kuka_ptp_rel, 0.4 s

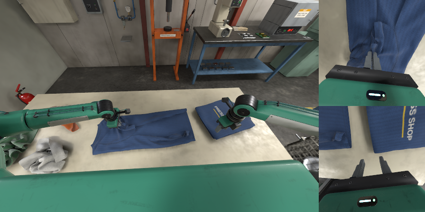R joints 58 81 -77 133 73 -80 36, 380 -364 953, 0 0 -100, 29 -96 0, 45. L joints 70 55 -98 121 59 -72 -19, 480 239 883, 15 0 -99, -99 0 -15, 4. Torso joints 714. Base. Head -3 52. Camera 130 -5 1498, 62 -3 -79, -5 -100 0

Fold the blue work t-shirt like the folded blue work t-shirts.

R: PTP_REL {A1 0.01, A2 -0.06, A3 0.00, A4 -0.09, A5 0.03, A6 -0.02, A7 -0.04}
L: PTP_REL {A1 -2.93, A2 4.70, A3 -1.18, A4 9.14, A5 -13.29, A6 0.16, A7 7.27}
L: GRIP(3.7)
